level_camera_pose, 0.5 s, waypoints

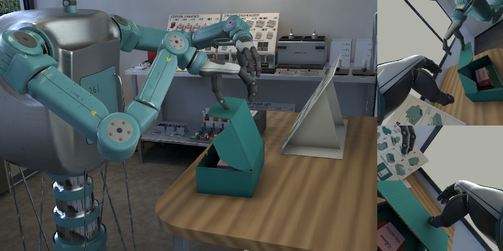R 118 300 1121, 35 94 -1, 94 -35 -3, 51, tips 17 13 124, 21 79 125, 4 79 125. L 177 281 1331, 8 91 -41, -18 42 89, 73, tips 15 -3 125, 21 -91 125, 4 -91 125. Base. Camera 539, -1 31 95, 100 5 0
R530575530535594499594465497051t500500500i500500500m500500500 L544570583508591459482542589073t500500500i500500500m500500500 B500500500

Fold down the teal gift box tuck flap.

R530582529499600501600501491018t500523496i499484497m500491498
